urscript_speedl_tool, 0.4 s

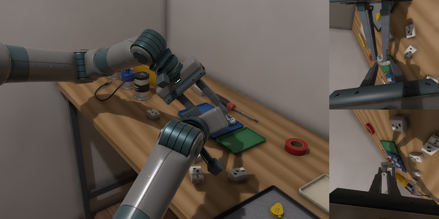R 130 450 770, 38 29 88, -79 59 15, 20. L 139 471 808, 69 73 -4, -73 69 -3, 44. Camera 1392, 0 49 87, 100 -1 0

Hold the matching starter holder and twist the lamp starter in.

speedl(in_tool([-0.002, 0.000, -0.006, 0.01, 0.00, 0.01]), a=5) # right
rq_move(255) # right
speedl(in_tool([0.001, -0.001, -0.001, 0.00, 0.00, 0.00]), a=5) # left
rq_move(186) # left
